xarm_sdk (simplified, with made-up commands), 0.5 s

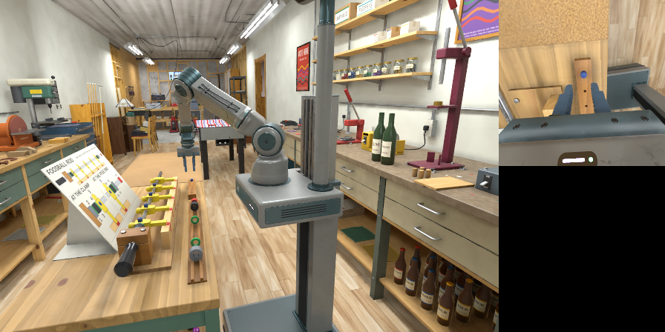R 336 -465 83, 0 0 -100, -100 7 0, 30. Base. Camera 408 988 457, -25 -93 -25, -96 27 -3
arm.set_servo_cartesian([335.8, -464.7, 82.9, 179.9, 0.0, -94.1])
arm.set_gripper_position(234)
base.move(0.0, 0.0, 0.0)

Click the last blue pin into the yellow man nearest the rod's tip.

arm.set_servo_cartesian([330.2, -471.1, 69.9, 179.9, -0.3, -93.9])
